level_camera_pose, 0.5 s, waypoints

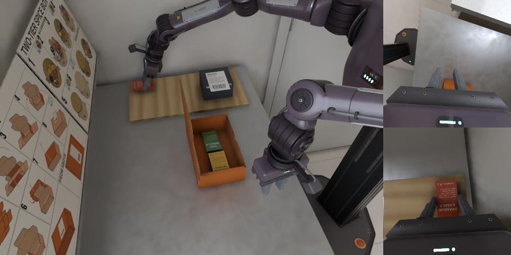R -240 754 921, -42 91 -6, -15 0 99, 53. L 168 621 339, 0 100 0, -94 0 -34, 30. Base. Camera 1653, -4 75 66, 100 5 0
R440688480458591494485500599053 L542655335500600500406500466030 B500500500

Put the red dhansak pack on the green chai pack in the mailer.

R449666471458591499498501600047 L542655335500600500406500465030 B500501500
